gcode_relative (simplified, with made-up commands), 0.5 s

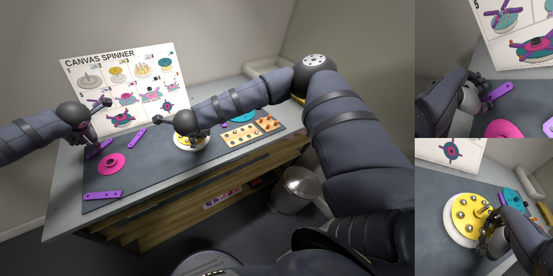R 533 -116 885, 0 0 -100, 84 -55 0, 11, tips 18 28 108, 18 64 108, 6 44 67, -9 41 60, -22 40 55. L 633 266 900, 0 0 -100, -74 -68 0, 32, tips 15 -23 125, 24 -70 126, 6 -70 125, -10 -40 66, -21 -39 59. Base. Camera 125 -25 1358, 64 -22 -74, -32 -95 0

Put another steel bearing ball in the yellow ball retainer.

T1 G91 G1 X0.7 Y-1.8 Z14.2 A-0.5 B0.2 C1.0 S11.4
T1 M100 (middle) 0.0 -0.3 4.8
T1 M100 (ring) 0.0 -0.1 2.7
T1 M100 (little) 0.4 -1.1 4.2
T2 G91 G1 X0.0 Y0.0 Z0.0 A0.0 B0.0 C0.0 S32.2
